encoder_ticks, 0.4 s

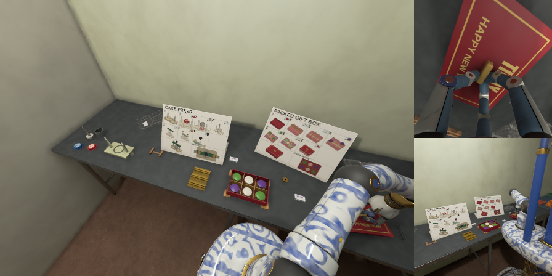R joints 24 78 -55 60 60 67 -85, 465 -451 39, 0 0 -100, 98 18 0, 9, tips 0 -15 146, 8 7 145, -9 8 145. Torso joints 588. Base. Camera 16 175 813, 65 21 -73, 31 -95 0
2326,2934,1426,2731,2732,2814,1081,9,0,-15,146,8,7,145,-9,8,145,588,0,0,2048

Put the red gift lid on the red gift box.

2293,2866,1382,2771,2717,2869,1075,0,0,3,137,-5,-8,134,3,-7,134,588,0,0,2048
